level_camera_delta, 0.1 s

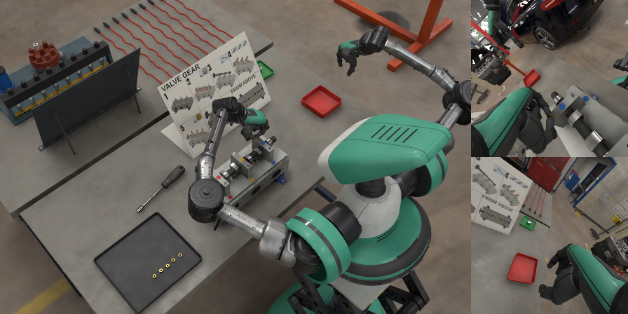R 364 1153 1266, 0 100 -1, -43 1 90, 22, tips 15 21 124, 16 72 125, 6 44 74, -10 40 66, -21 39 60. L 45 1251 1034, -1 100 -2, -86 -2 -51, 0, tips 17 -35 106, 19 -56 108, 7 -44 64, -10 -41 58, -21 -40 52. Base. Camera 1404, -1 80 61, 100 2 0

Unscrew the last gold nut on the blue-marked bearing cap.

R500500500500500500500t500500500i500500500m500500500r500500500l500500500 L500498500501447499500t501494497i501507496m500500500r499500499l500499499 B500500500
